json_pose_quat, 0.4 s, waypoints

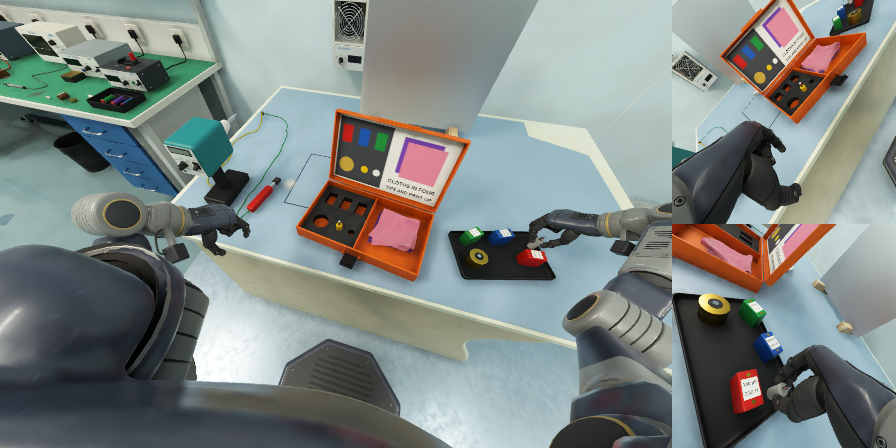R 588 -452 56, 0 -1 -100, 62 79 0, 12, tips 15 32 124, 23 59 125, 7 60 125, -9 40 60, -21 39 55. L 299 338 142, 0 0 -100, -90 43 0, 33, tips 15 -14 124, 15 -80 126, 7 -44 74, -10 -40 66, -22 -39 59. Base. Camera 101 20 615, 55 16 -82, 28 -96 0
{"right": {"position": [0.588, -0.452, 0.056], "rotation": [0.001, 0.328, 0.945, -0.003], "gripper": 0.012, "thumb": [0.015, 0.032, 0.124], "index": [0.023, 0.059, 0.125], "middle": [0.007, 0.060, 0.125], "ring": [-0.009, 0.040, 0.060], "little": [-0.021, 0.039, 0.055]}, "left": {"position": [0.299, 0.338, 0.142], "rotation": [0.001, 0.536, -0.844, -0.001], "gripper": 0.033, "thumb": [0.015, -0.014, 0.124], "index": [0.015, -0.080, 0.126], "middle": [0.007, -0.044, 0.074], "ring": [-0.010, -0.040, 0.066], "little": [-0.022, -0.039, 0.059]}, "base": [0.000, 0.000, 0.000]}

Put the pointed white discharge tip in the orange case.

{"right": {"position": [0.578, -0.398, 0.111], "rotation": [-0.001, 0.366, 0.930, 0.008], "gripper": 0.000, "thumb": [0.016, 0.047, 0.120], "index": [0.022, 0.051, 0.123], "middle": [0.006, 0.053, 0.122], "ring": [-0.010, 0.041, 0.057], "little": [-0.021, 0.040, 0.052]}, "left": {"position": [0.298, 0.338, 0.143], "gripper": 0.034, "middle": [0.007, -0.043, 0.074], "little": [-0.021, -0.039, 0.059]}}
